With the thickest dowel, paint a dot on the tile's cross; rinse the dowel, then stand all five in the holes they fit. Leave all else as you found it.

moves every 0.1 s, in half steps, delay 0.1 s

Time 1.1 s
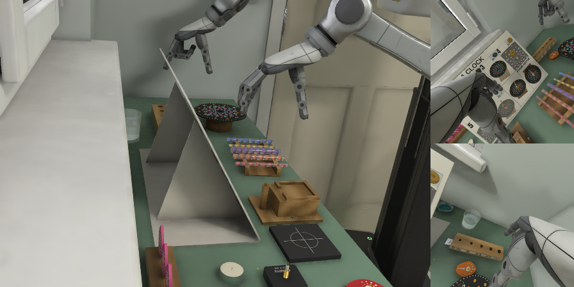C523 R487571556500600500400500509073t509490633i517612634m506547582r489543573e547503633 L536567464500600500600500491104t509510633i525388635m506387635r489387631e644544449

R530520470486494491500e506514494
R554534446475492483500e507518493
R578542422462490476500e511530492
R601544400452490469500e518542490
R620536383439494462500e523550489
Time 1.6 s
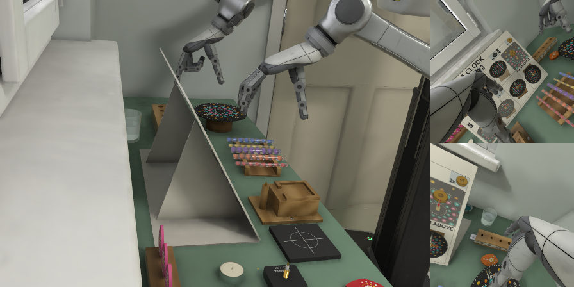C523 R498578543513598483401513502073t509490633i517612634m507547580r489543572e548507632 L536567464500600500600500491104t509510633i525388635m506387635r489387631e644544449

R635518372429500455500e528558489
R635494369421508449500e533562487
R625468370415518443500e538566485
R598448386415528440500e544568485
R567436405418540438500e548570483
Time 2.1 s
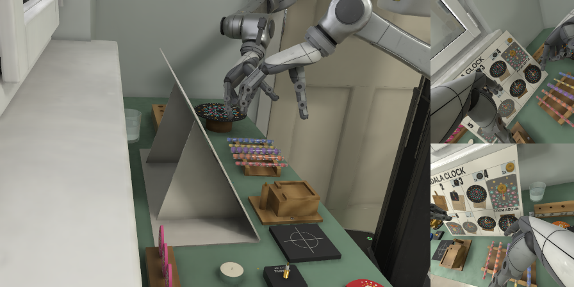C523 R533579507545555430414549484073t509490633i517612634m507547580r489543572e556521629 L536567464500600500600500491104t509510633i525388635m506387635r489387631e644544449

R530438431422552436500e552568485
R499452456429562435500e557568483
R472478486442566436500e559566483
R462502507452568441500e559560483
R458528525465568445500e555552482
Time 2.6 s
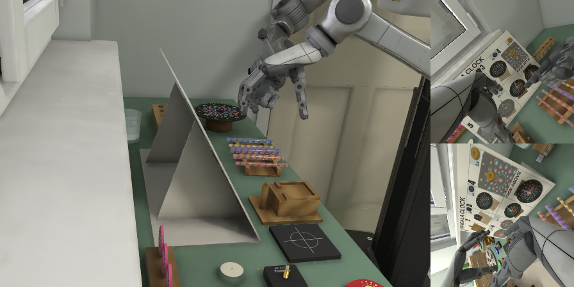C523 R537563489510478403443579476073t509490633i517612634m507547580r489543572e568537624 L536567464500600500600500491104t509510633i525388635m506387635r489387631e643544448

R465546535475564449500e551544480
R473556541483556458500e544534482
R482556538490548465500e534526483
R490548533494536472500e525518486
R497536525499524482500e517512489
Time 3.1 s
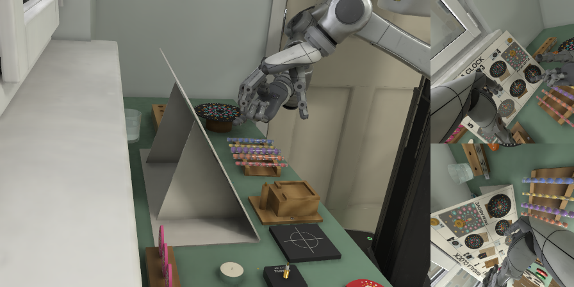C523 R525575498449468421469593482073t509490633i517612634m507547580r489543572e580547621 L536567464500600500600500491104t509510633i525388635m506387635r489387631e643544449

R500516514500514492500e509504492
L503498503
hold
R501498501
hold
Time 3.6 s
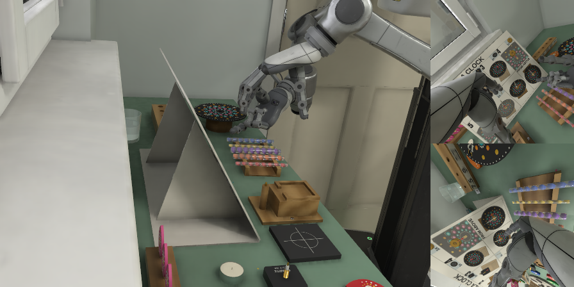C523 R524580501437472427475596484073t509490633i517612634m507547580r489543572e582549620 L536567464500600500600500491104t509510633i525388635m506387635r489387631e643544449

hold
hold
R504496504
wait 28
R503498503
hold
R503498506 B501502501
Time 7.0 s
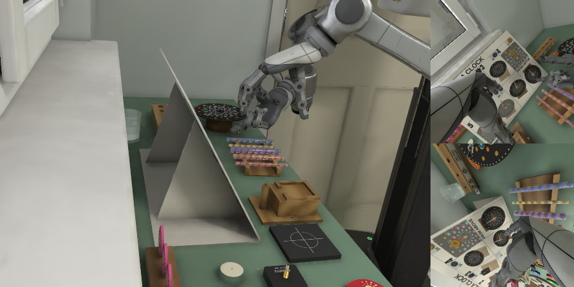C523 R524580501437472427475596484073t509490633i517612634m507547580r489543572e582549620 L536567464500600500600500491104t509510633i525388635m506387635r489387631e643544449

R503496508 B501503501
R503498508 B501503501
R506498511 B501503501
R506498514500502500500 B502504502
R504498516 B502505502
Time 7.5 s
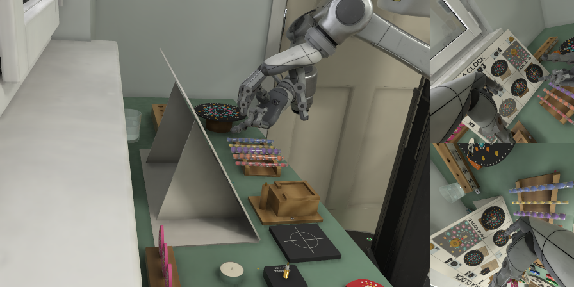C523 R524580502437472427475596485073t509490633i517612634m507547580r489543572e581549621 L536567462500600500600500492104t509510633i525388635m506387635r489387631e643544447

R504498516 B502506502
R506498517 B502507502
R506496520 B502507503
R506498523499502501500 B502507503
R507498524 B503508503
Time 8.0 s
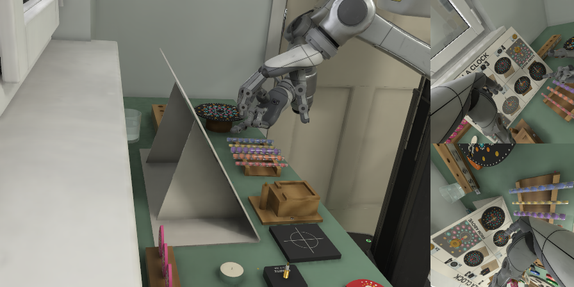C523 R524580501437472427476596485073t509490633i517612634m507547580r489543572e579549621 L536567457500600500600500493104t509510633i525388635m506387635r489387631e643544444

R506498525500502500500 B503509503
R506498525 B503509504
R508498525500502500500 B504510504
R508498528 B504510504
R507498530499502501500 B504511504
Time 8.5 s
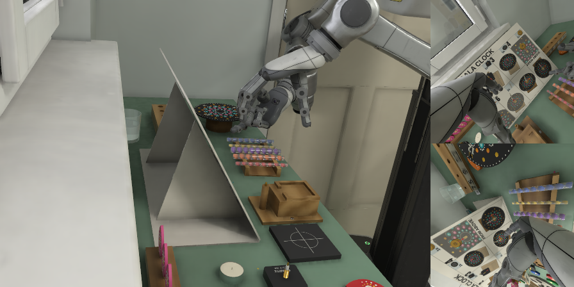C523 R524580502437473427476596485073t509490633i517612634m507547580r489543572e577550621 L535567451500600500600500494104t509510633i525388635m506387635r489387631e643544439

R508498534499502501500 B504511505
R510498533 B504512505
R508498534500502500500 B504512505
R508498534 B504513505
R508498537499504501500 B504513505
